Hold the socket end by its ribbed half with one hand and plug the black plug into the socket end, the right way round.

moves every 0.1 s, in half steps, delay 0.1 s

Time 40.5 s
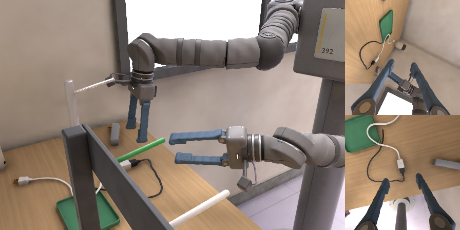C525 R466620466485599494455499589080e560557466 L496603415404514524480405477050e637607425

done
